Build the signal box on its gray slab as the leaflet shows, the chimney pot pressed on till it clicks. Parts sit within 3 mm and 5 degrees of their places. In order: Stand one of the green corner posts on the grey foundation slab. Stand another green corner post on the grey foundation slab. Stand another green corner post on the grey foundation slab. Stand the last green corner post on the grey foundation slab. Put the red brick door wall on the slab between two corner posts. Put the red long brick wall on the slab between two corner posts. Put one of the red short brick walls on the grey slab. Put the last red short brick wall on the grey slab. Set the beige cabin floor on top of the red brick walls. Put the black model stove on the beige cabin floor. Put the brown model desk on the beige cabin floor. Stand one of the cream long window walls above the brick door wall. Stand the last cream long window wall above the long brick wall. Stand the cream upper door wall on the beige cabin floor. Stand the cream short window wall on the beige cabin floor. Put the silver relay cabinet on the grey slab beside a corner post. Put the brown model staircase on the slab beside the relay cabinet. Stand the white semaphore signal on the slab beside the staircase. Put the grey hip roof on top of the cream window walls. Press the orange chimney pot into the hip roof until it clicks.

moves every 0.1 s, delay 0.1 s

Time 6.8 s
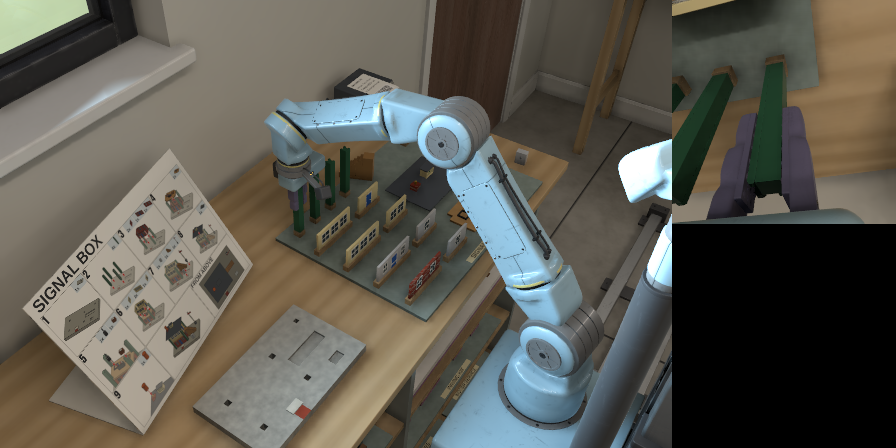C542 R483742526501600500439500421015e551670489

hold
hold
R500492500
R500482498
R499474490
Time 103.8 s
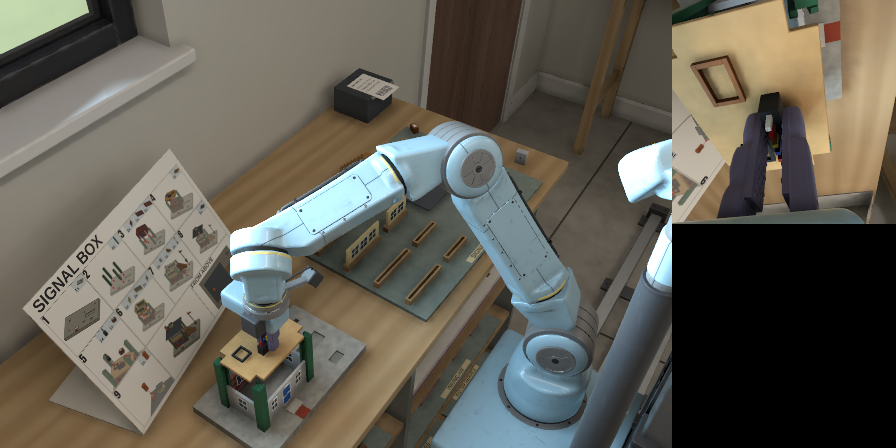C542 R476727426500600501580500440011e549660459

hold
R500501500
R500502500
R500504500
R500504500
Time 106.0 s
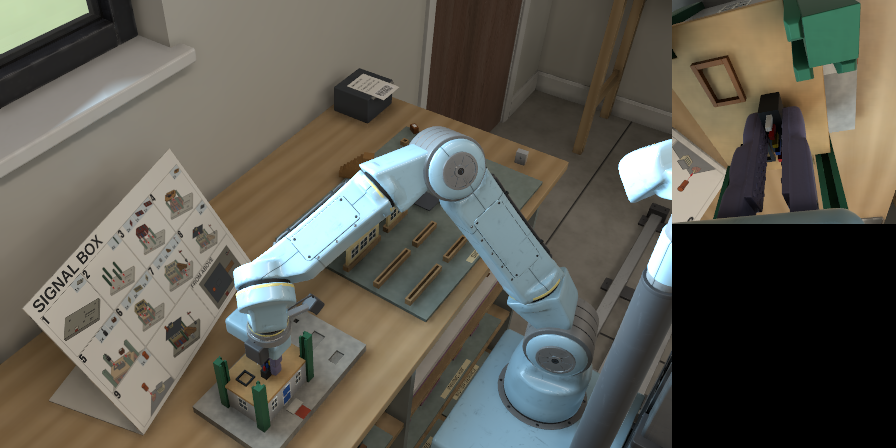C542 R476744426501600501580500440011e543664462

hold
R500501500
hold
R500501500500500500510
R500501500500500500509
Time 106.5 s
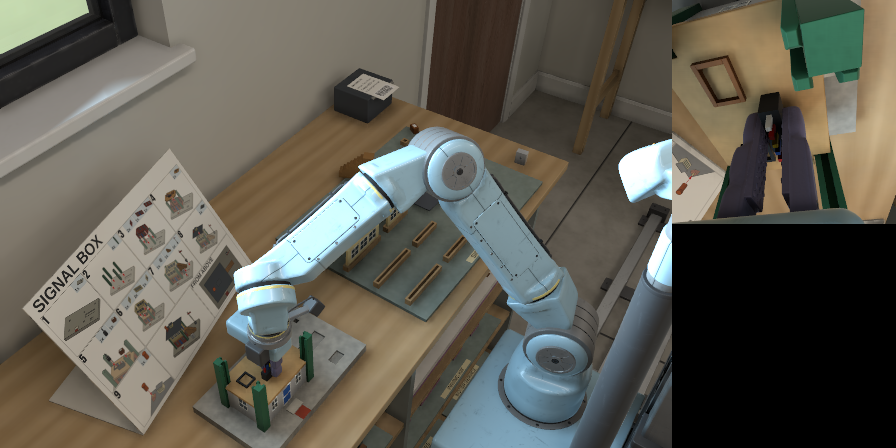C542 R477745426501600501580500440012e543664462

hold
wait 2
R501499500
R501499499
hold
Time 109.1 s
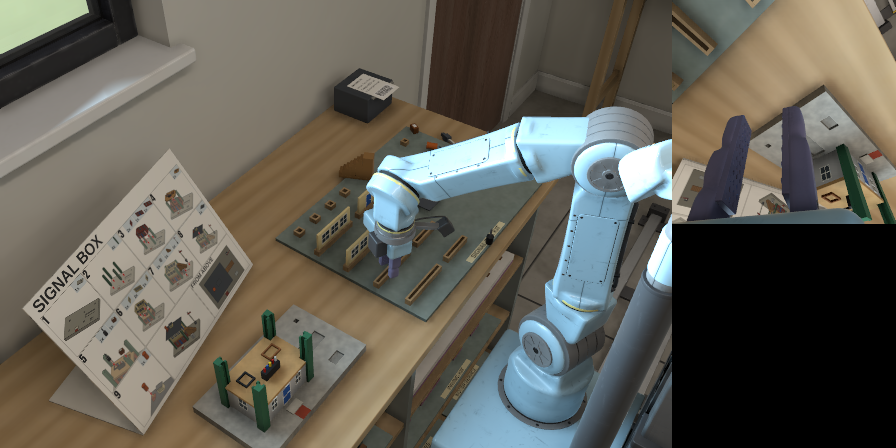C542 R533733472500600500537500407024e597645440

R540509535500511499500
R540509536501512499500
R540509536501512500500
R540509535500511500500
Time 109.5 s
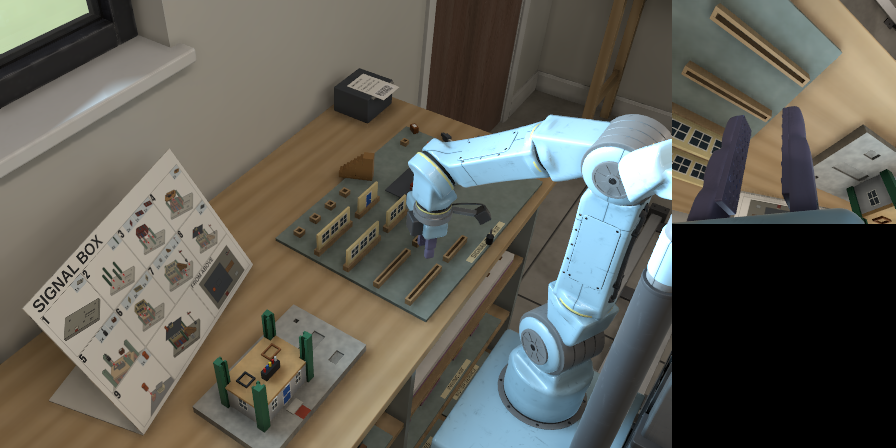C542 R550737487500600500520500402024e600645437

R541509536500512499500
R541509537500512499500
R541509536500511499500
R541509536501512499500
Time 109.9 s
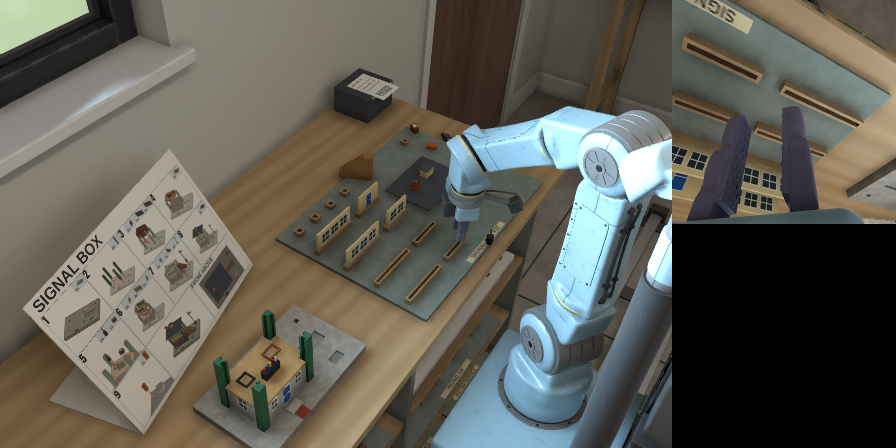C542 R568741502500600499502499400024e599645442

R540509535501512500500
R536510533501510500500
R525513523500507499500
R513514512500504499500
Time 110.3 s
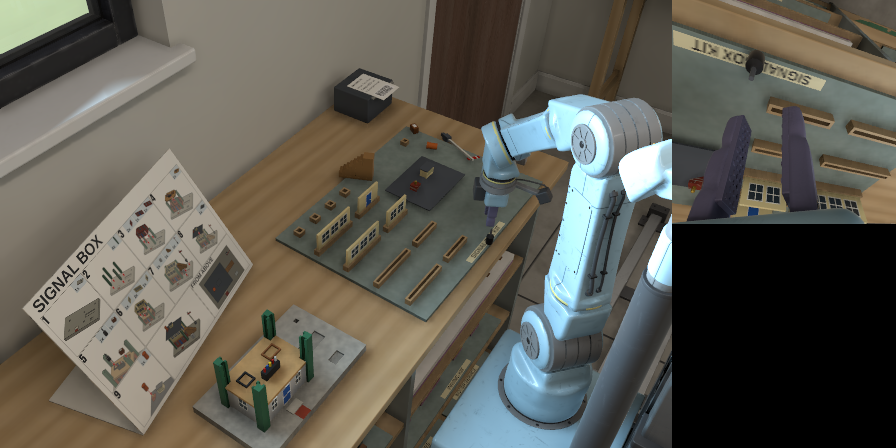C542 R583746515500600499487499401024e599645452

R505509505
hold
hold
hold
R499508500
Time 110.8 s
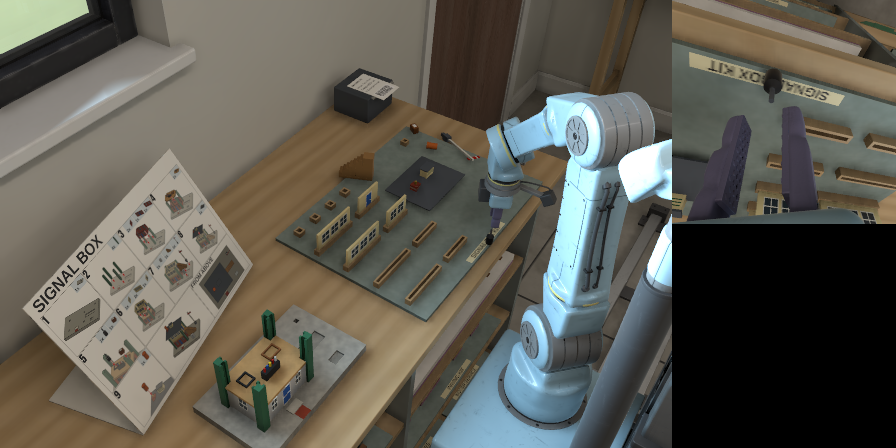C542 R585748516500600500486500401024e598646454

R499516501
R500522501
R500523500
R500522500
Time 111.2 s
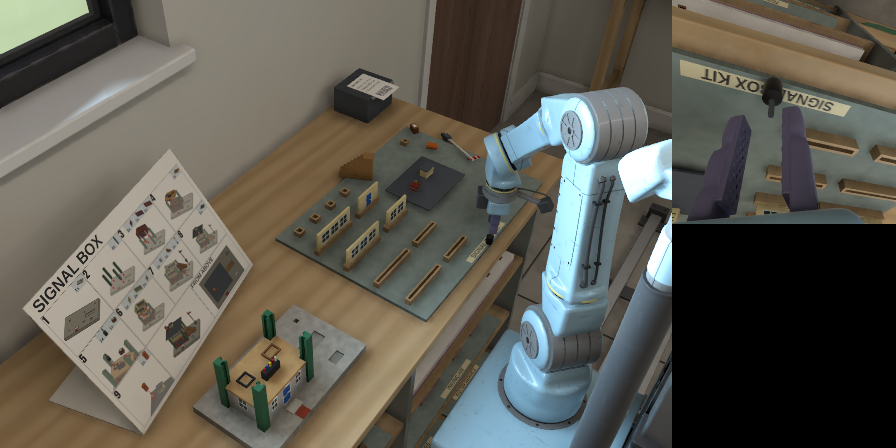C542 R585754516500600500486500401024e597646459

R500518500
R500510501
R500503502
hold
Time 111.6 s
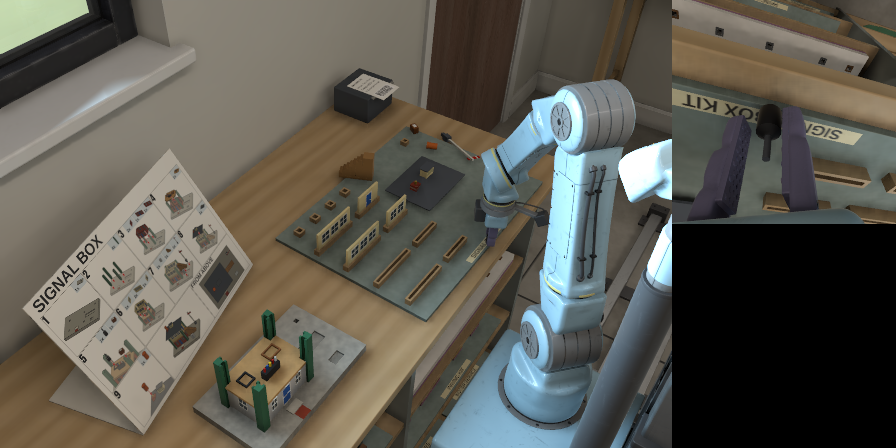C542 R585761516501600500486500401024e596647466

hold
R500500500500500501484
hold
R500500500500500500500
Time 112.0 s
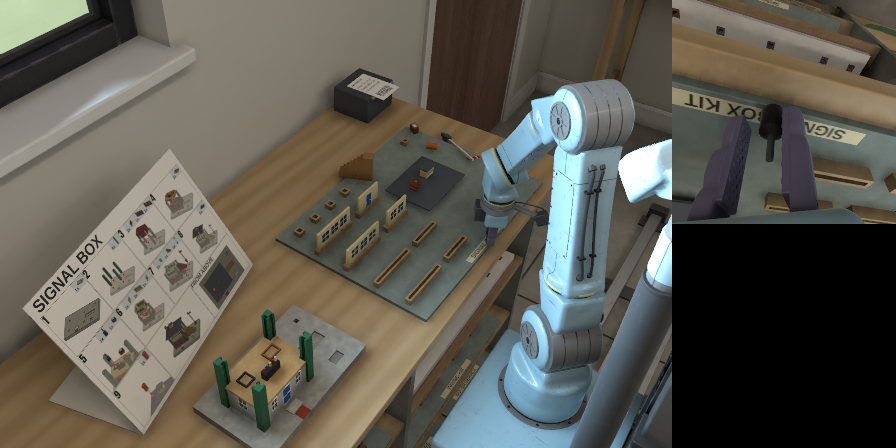C542 R585761516500600500486500401023e596647467

hold
hold
hold
hold
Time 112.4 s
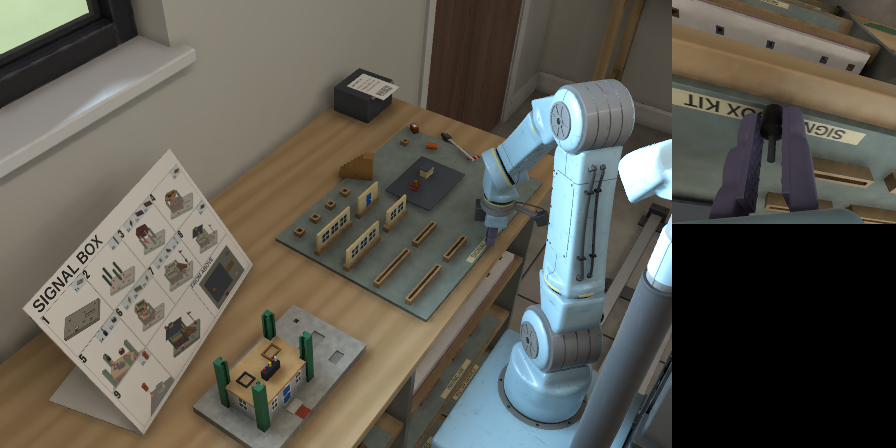C542 R585761516500600500486500401014e596647467

hold
R498490498
R494481495
R481480484
R468484474
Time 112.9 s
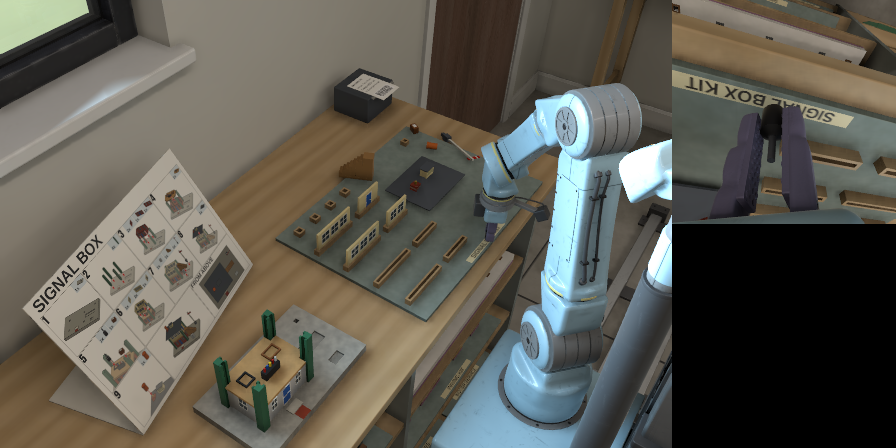C542 R581755514500600500486500401014e597646459

R461485468500501500500
R460486467
R459487466
R459487466
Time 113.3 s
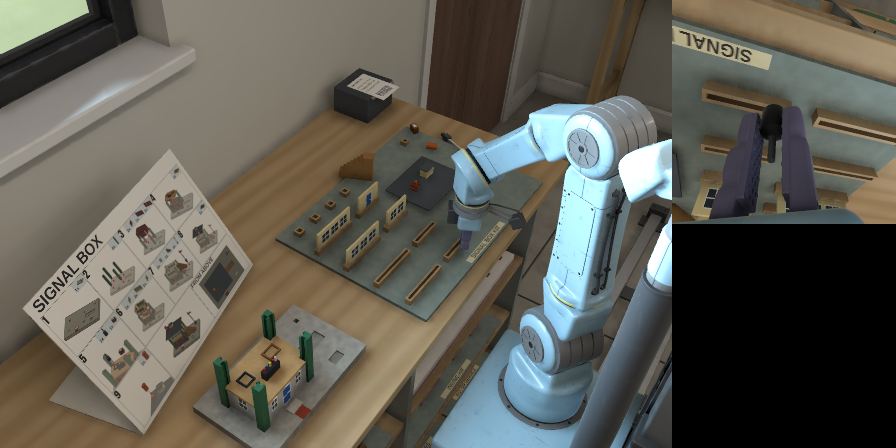C542 R566750501500600501485501401014e597645450

R460486467
R459486467
R458487466500501500500
R459487466
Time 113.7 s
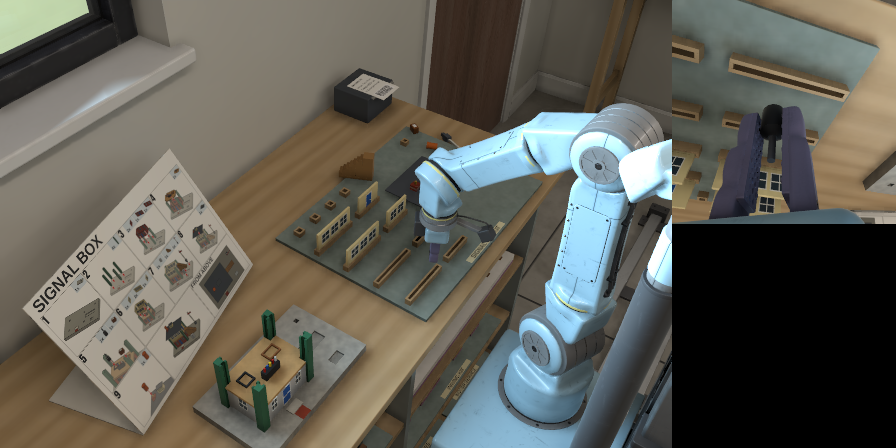C542 R546743485501600501484501401014e597645444

R460487466
R460487467499501501500
R458486467
R460486467
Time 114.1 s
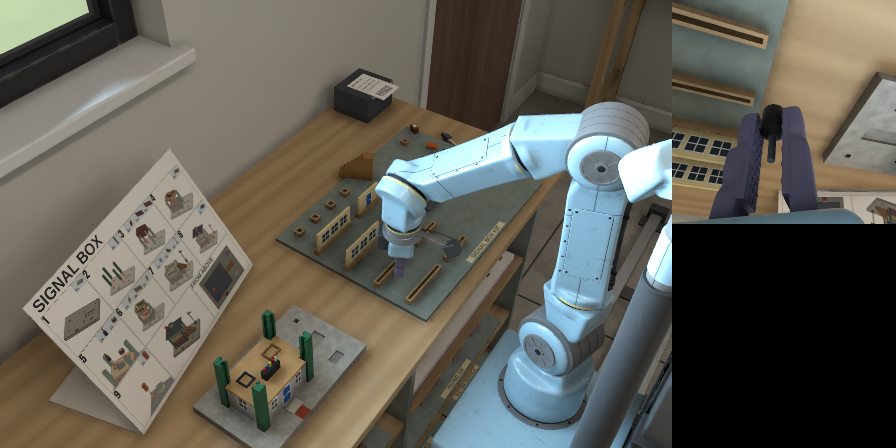C542 R528737471500600501483501401014e593645446

R459487466
R459487466e477503519
R460487467499501500500
R460487468
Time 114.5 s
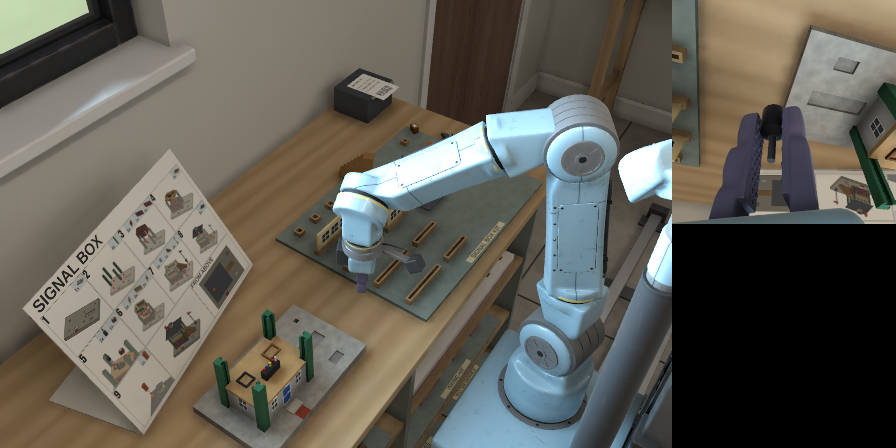C542 R512732458501600501483501401014e587646451

R460487466
R460487467
R461487468500501501500
R460488467
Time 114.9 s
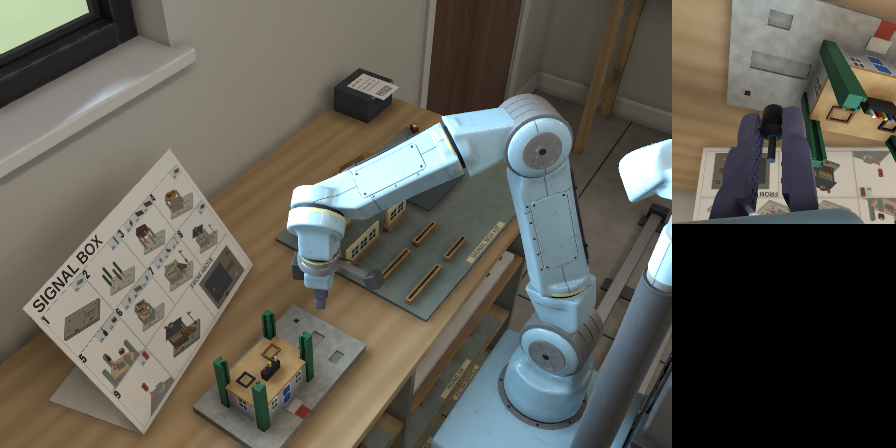C542 R494726444501600501482501402014e572650458

R460491467
R460497467
R461507467500501500500e454525495
R463517469
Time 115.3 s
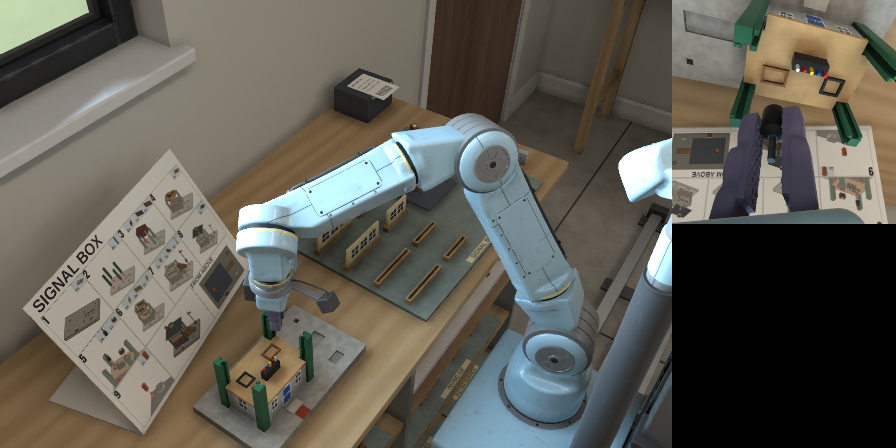C542 R476723430500600501482501402014e554657458

R471530478
R481539484
R490536493
R497524498
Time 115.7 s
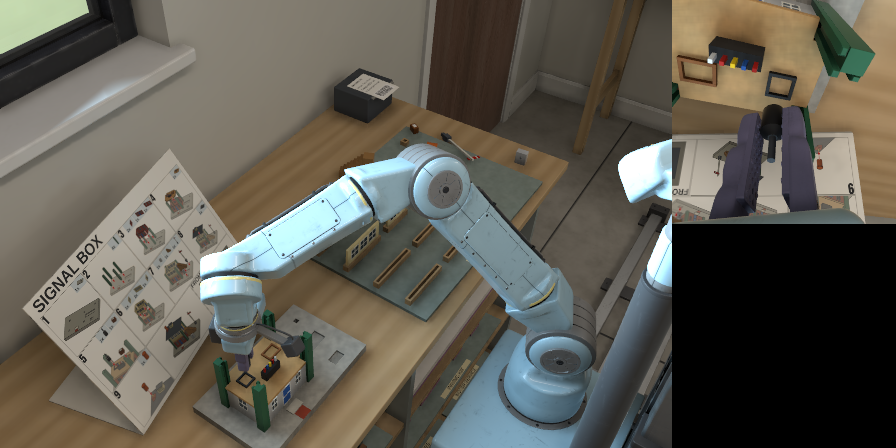C542 R465738421501600501481501402014e536669456

R500512500
hold
hold
R501500500
hold
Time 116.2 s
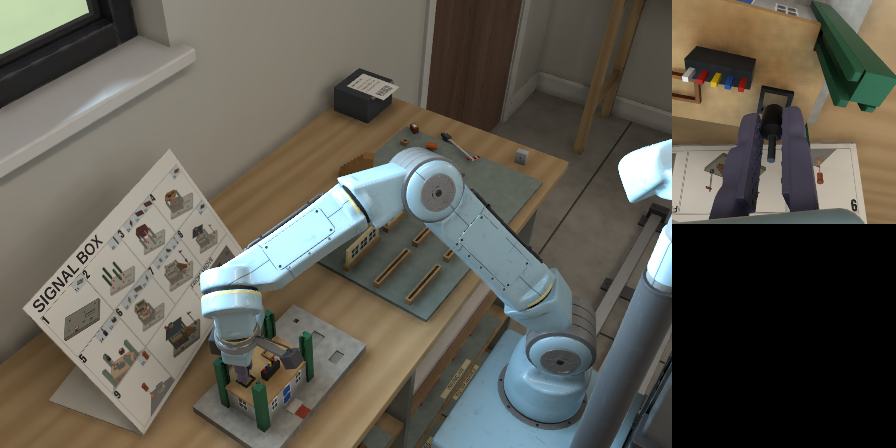C542 R465741421500600501481501402014e535670456

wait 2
R500502500
R500504500
R500505500
R500505500
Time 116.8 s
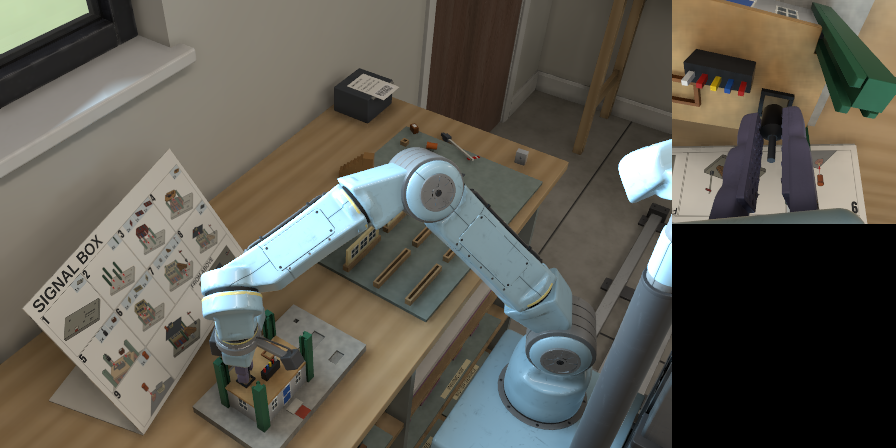C542 R465742421500600501481501402014e535670456

R500505500
R500505500
hold
hold
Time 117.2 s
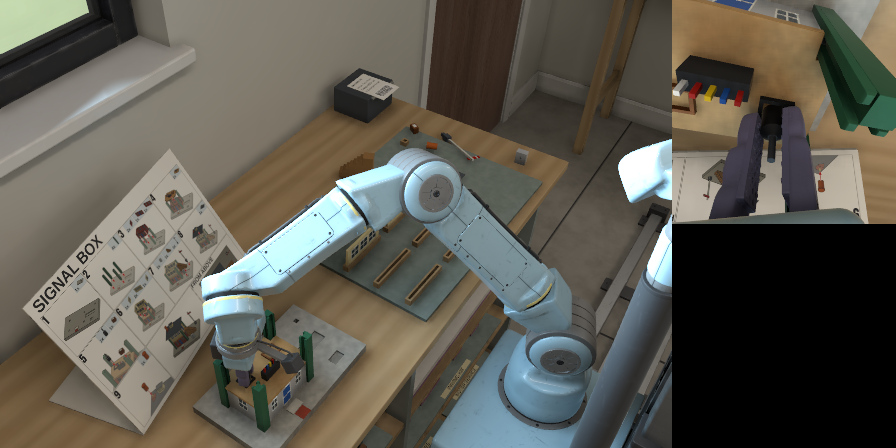C542 R465744421500600501481501402014e534670456

R500501500499500500510
R500501500499500500509
hold
hold
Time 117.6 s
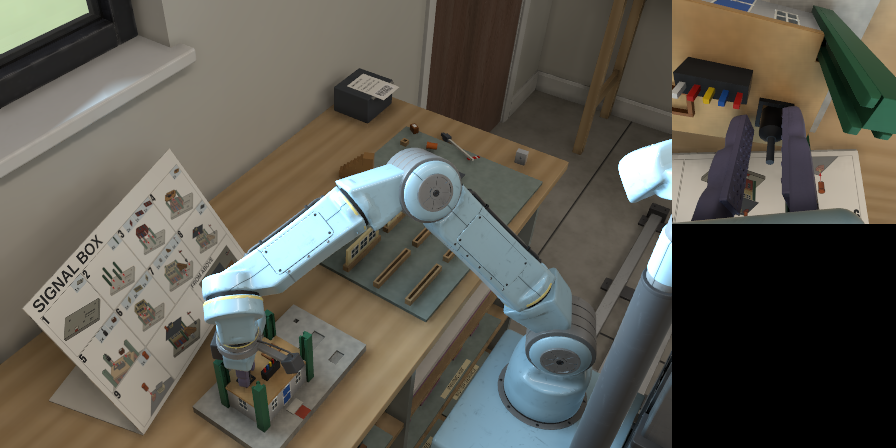C542 R465744421500600500481500402024e534670457

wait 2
R499499499
hold
R500500499
hold
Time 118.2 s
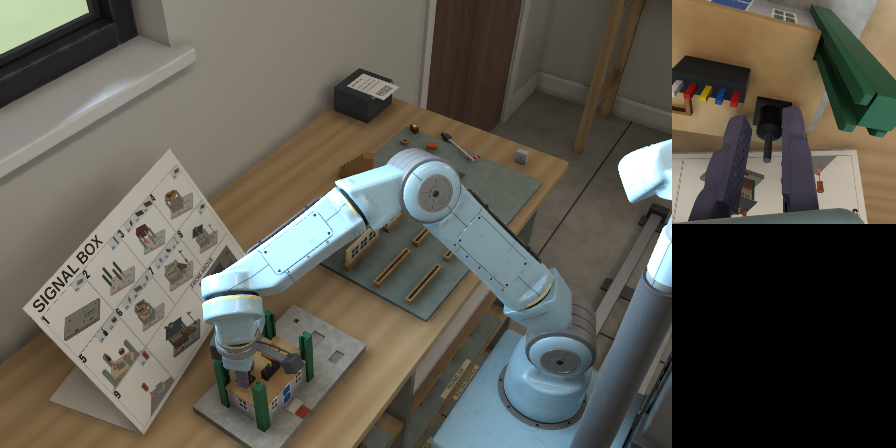C542 R465744420500600500481500402023e534671456

hold
R500492500
R500484500
R500478500
R500476500
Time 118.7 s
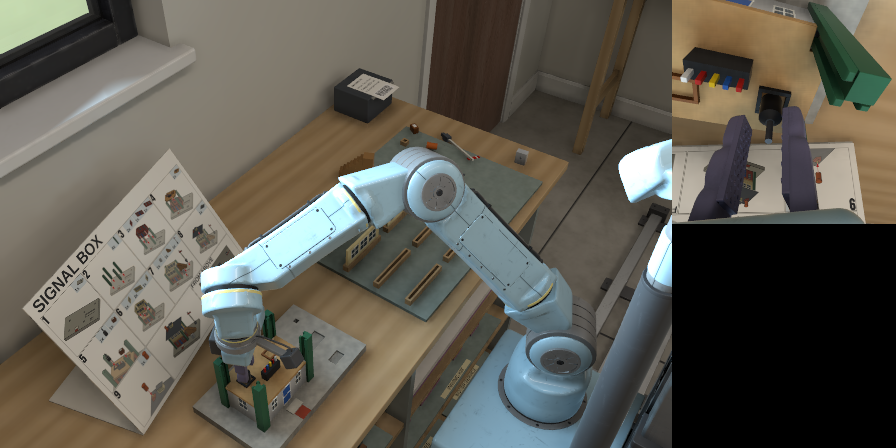C542 R465738420500600500481500402023e536669456

R500470500
R500467500
R500472500
R500480500
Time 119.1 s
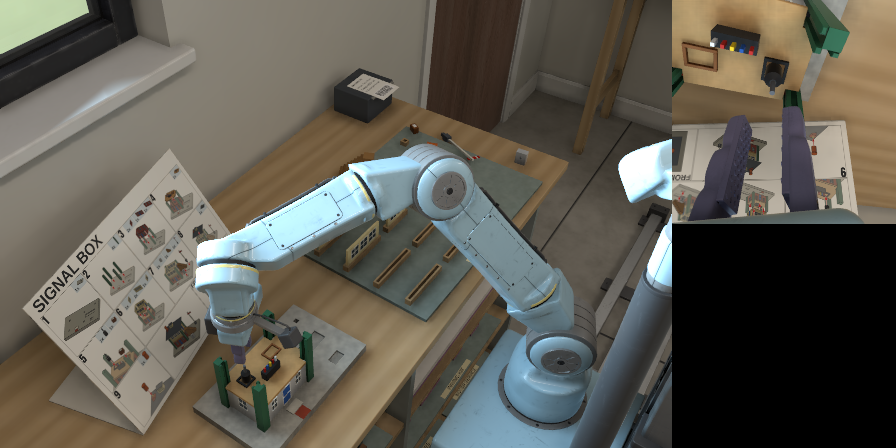C542 R465726420500600500481500402023e538667454

R500490500
hold
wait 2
R500499500
R500494500e498495502
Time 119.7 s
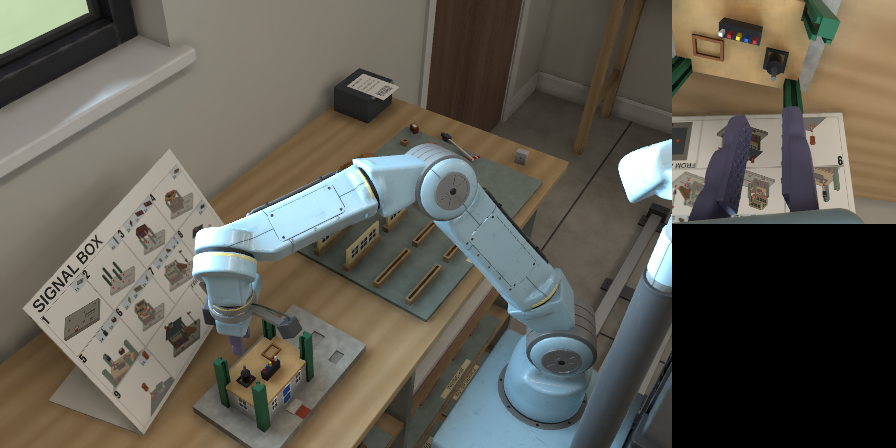C542 R465723420500600500481500402023e539666453

R500487500e498488502
R500481500e499482501
R500476500e500480499
R500476500e500480499
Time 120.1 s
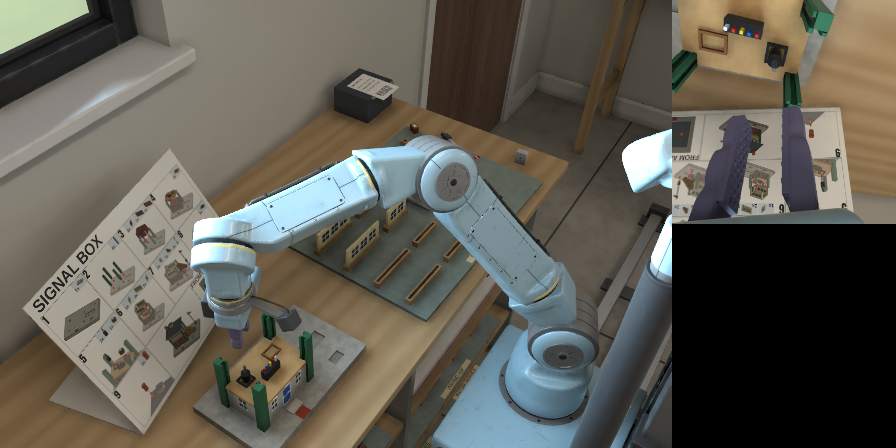C542 R465717420500600500481500402023e539662454

R500479500e500481499
R500481500e499481500
R500480500e499480500
R500482500e499480500
